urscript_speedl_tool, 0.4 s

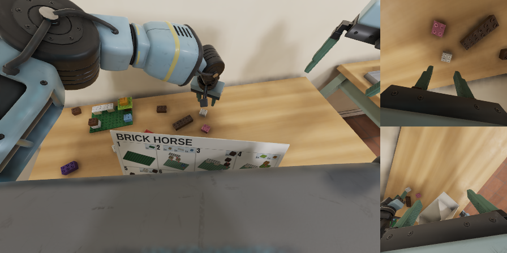R 324 198 236, 0 100 0, 80 0 -61, 110. L 69 444 380, 8 98 18, -92 0 40, 51. Base. Head -3 60. Camera 550, 0 87 50, 100 0 0

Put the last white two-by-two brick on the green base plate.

speedl(in_tool([0.000, 0.000, 0.000, 0.00, 0.00, 0.00]), a=5) # right
rq_move(0) # right
speedl(in_tool([0.020, -0.001, 0.103, 0.00, 0.01, 0.00]), a=5) # left
rq_move(138) # left
set_base([0.000, 0.000, 0.000])
set_head([0.00, 0.00])
